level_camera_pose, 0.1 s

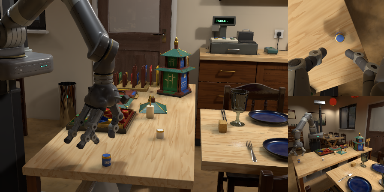R -125 418 1089, 0 100 1, -65 0 -76, 46, tips 0 -36 176, 30 123 159, 0 33 178, -30 123 159. Base. Camera 515, 0 25 97, 100 -2 0
R469604522500600501435500424046t500500500i500500500m500500500r500500500 B500500500

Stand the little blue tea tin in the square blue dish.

R471609517500600500436500424045t500499500i500502498r500502498
